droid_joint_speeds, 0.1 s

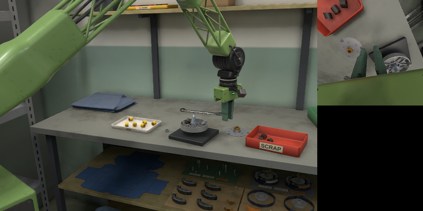R joints 8 52 88 0 40 -90, 954 -120 80, 0 0 -100, -99 12 0, 19. Torso joints 725. Base. Camera -60 -734 511, 69 66 -30, 68 -73 -4

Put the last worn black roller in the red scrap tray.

[-0.23, -0.15, 0.27, -0.01, -0.12, -0.15, 0.82, 0.000, 0.000, 0.000, 0.00]
